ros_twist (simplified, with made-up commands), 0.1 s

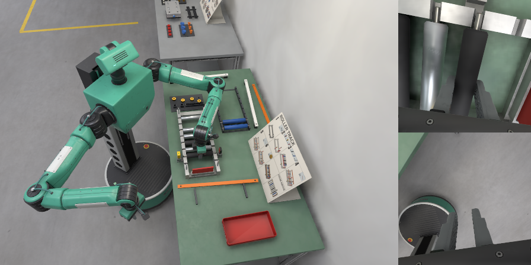R 489 -479 192, 0 0 -100, -2 -100 0, 22. L 541 23 57, 0 0 -100, 62 -79 0, 29. Base. Camera 908 -717 1350, -28 54 -80, 87 49 3

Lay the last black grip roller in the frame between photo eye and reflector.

right_twist: {linear: {x: 0.000, y: 0.000, z: 0.000}, angular: {x: 0.00, y: 0.00, z: 0.00}}
right_gripper: {position: 0.022}
left_twist: {linear: {x: -0.004, y: 0.000, z: -0.046}, angular: {x: 0.00, y: 0.00, z: 0.00}}
left_gripper: {position: 0.000}
cmd_vel: {linear: {x: 0.000, y: 0.000}, angular: {z: 0.00}}
